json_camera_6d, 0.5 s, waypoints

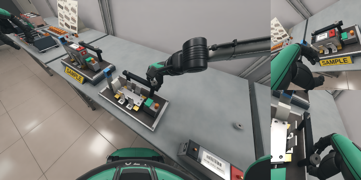R 86 -31 424, 2 61 80, -42 -72 56, 37, tips 15 21 124, 24 73 125, 6 73 125, -10 40 66, -22 39 59. L -436 -183 348, 0 62 79, -17 77 -61, 36, tips 15 -21 124, 24 -72 125, 7 -72 126, -10 -40 66, -22 -39 59. Base. Head 0 45. Camera 436, 0 -62 -79
{"right": {"position": [0.086, -0.031, 0.424], "rotation": [-0.908, 0.344, -0.240, -0.419, -0.717, 0.557], "gripper": 0.037, "thumb": [0.015, 0.021, 0.124], "index": [0.024, 0.073, 0.125], "middle": [0.006, 0.073, 0.125], "ring": [-0.010, 0.040, 0.066], "little": [-0.022, 0.039, 0.059]}, "left": {"position": [-0.436, -0.183, 0.348], "rotation": [0.985, 0.138, -0.107, -0.175, 0.774, -0.609], "gripper": 0.036, "thumb": [0.015, -0.021, 0.124], "index": [0.024, -0.072, 0.125], "middle": [0.007, -0.072, 0.126], "ring": [-0.010, -0.040, 0.066], "little": [-0.022, -0.039, 0.059]}, "base": [0.000, 0.000, 0.000], "head": [0.001, 0.780]}

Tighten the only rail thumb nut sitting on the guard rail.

{"right": {"position": [0.087, -0.032, 0.425], "rotation": [-0.356, 0.744, -0.565, -0.934, -0.294, 0.201], "gripper": 0.036, "thumb": [0.015, 0.022, 0.124], "index": [0.024, 0.073, 0.125], "middle": [0.006, 0.073, 0.126], "ring": [-0.010, 0.040, 0.066], "little": [-0.022, 0.039, 0.059]}, "left": {"position": [-0.437, -0.183, 0.350], "rotation": [0.985, 0.138, -0.106, -0.174, 0.774, -0.609], "gripper": 0.036, "thumb": [0.016, -0.021, 0.124], "index": [0.024, -0.072, 0.125], "middle": [0.007, -0.073, 0.126], "ring": [-0.010, -0.040, 0.066], "little": [-0.021, -0.039, 0.059]}, "base": [0.000, 0.000, 0.000], "head": [0.010, 0.775]}
